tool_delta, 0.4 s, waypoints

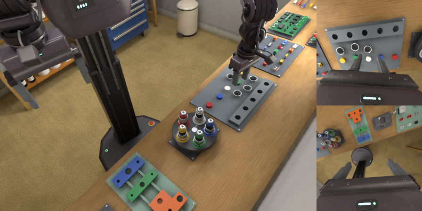R -249 323 338, 0 100 0, -83 0 -55, 110. L 261 627 638, -1 100 0, -82 -1 -57, 44. Base. Camera 1581, -8 76 64, 99 10 0

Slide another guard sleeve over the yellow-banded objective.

R500500500 L500494584501501498500 B500500500
